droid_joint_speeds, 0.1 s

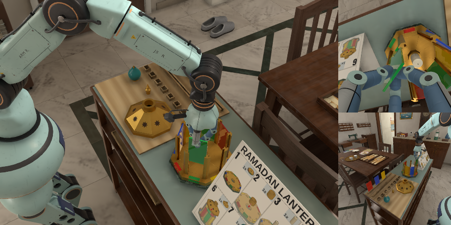R joints 41 35 81 1 60 -83, 425 -380 208, -4 -2 -100, 74 67 -4, 1, tips 0 -11 147, 6 4 145, -5 4 146. Torso joints 310. Base. Camera 29 -915 1052, 33 59 -74, 87 -50 -1

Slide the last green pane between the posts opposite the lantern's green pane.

[-0.02, 0.21, 0.11, 0.00, -0.32, 0.01, 1.00, 0.000, 0.000, 0.000, 0.000, 0.000, 0.000, 0.000, 0.000, 0.000, 0.000, 0.000, 0.000, 0.00]
